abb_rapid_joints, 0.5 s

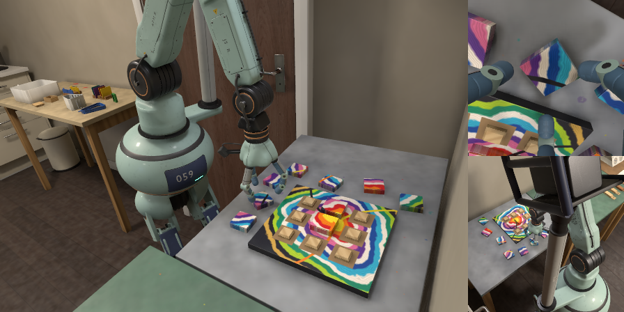R joints -14 24 133 -6 15 -84, 325 85 50, 1 0 -100, -23 97 0, 68, tips 0 -42 147, 36 21 146, -36 21 147. Torso joints 279. Base. Camera 856 -335 525, -74 48 -48, 59 80 -11
MoveAbsJ [-13.5,24.1,132.7,-6.4,15.4,-83.5], vmax, fine, tool0;
g_MoveTo 67.8;
Set_thumb [0.0,-42.2,146.6];
Set_index [36.3,20.6,146.3];
Set_middle [-36.1,21.1,146.7];
Set_torso [278.8];
Set_base [0.0,0.0,0.0];

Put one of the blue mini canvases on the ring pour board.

MoveAbsJ [-13.3,25.9,132.9,-7.6,13.5,-86.6], vmax, fine, tool0;
g_MoveTo 68.3;
Set_thumb [0.0,-42.4,146.7];
Set_index [36.4,20.5,146.4];
Set_middle [-36.5,21.2,146.7];
Set_base [0.0,-0.2,0.0];
